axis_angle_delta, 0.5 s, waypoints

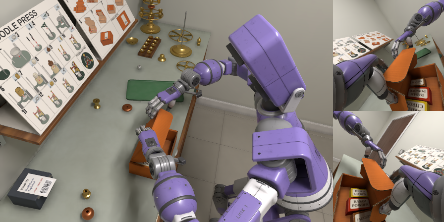R 484 -96 182, 30 41 -86, 50 70 51, 76, tips 13 1 124, 21 92 125, 4 91 125, -13 92 121. L 486 69 185, 29 -42 -86, -48 71 -52, 76, tips 13 0 124, 21 -92 125, 4 -91 125, -13 -92 122. Base. Camera 321 701 1000, 12 -71 -69, -97 -24 8

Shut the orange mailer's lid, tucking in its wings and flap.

right position: -2.6 -0.1 -2.3; rotation: 0.55 -0.33 0.77 11.4; gripper: 7.3; thumb: 0.4 0.3 0.0; index: 0.0 0.0 0.0; middle: 0.0 0.0 0.0; ring: 0.0 0.0 0.0
left position: -2.5 0.0 -2.3; rotation: -0.56 -0.29 -0.78 11.6; gripper: 7.3; thumb: 0.5 -0.3 0.0; index: 0.0 0.0 0.0; middle: 0.0 0.0 0.0; ring: 0.0 0.0 0.0
base: 0.0 0.0 0.0
